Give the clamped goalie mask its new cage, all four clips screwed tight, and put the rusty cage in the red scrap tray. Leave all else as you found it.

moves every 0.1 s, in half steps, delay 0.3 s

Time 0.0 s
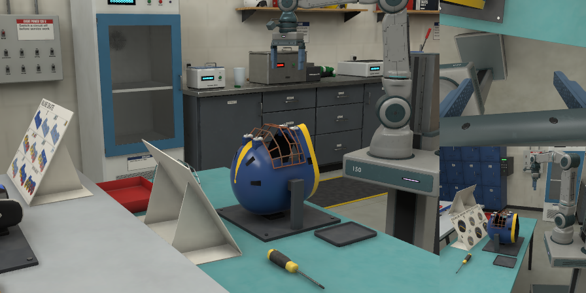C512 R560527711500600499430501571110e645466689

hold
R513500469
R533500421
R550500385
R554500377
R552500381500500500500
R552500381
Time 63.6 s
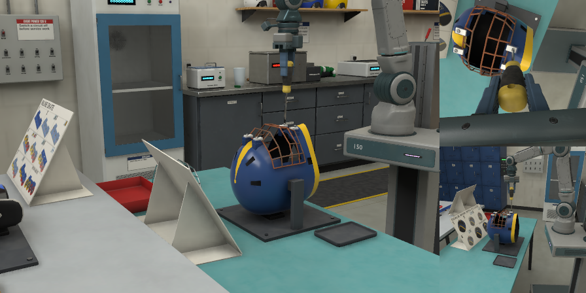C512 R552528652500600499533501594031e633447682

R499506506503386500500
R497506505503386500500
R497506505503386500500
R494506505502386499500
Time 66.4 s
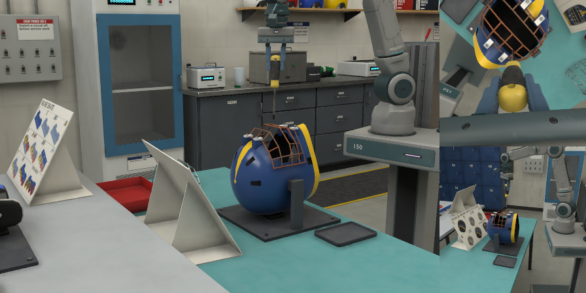C512 R541523648500600500406500535031e622450679

R479500481500610500500
R478500479498610501500
R476500481498610501500e476512486
R476500481498610501500
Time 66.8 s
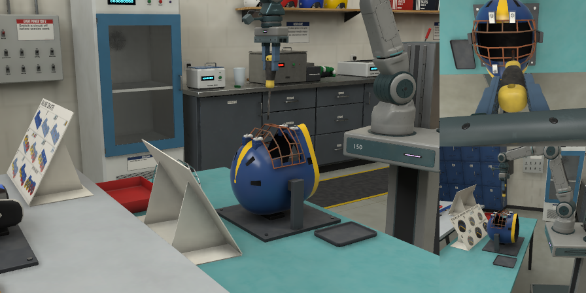C512 R536523644500600500470500595031e618452676

R473500483498610501500
R473500481498610501500
R475502482498610501500
R474506485499608498500
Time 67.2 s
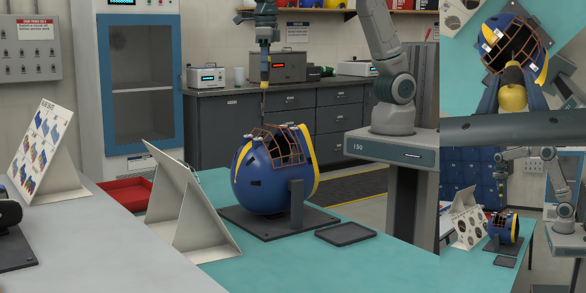C512 R531523640500600500539500592031e613455672

R474508488499608498500
R474510488498610501500
R475512489500610503500
R478514492500610500500
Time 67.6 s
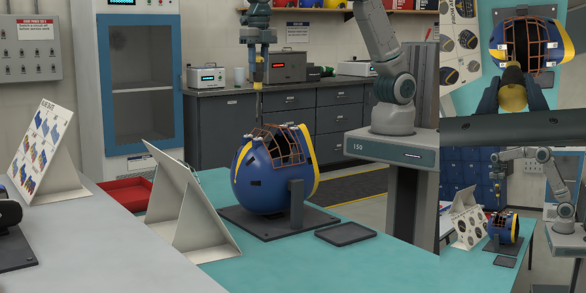C512 R526524636501600500594499535031e608458666

R478518492500610500500
R478518492500610500500
R482518494498602501500
R490510498498564501500
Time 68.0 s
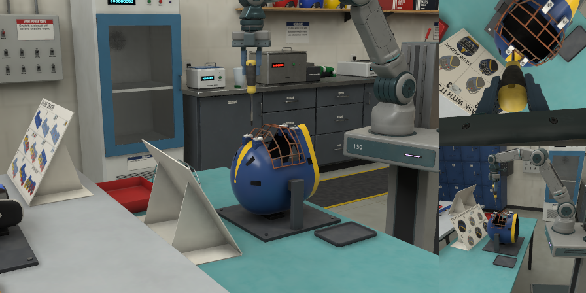C512 R521527634500600500590500456031e605462660

R497502500500524500500
hold
hold
R498504504500500500500
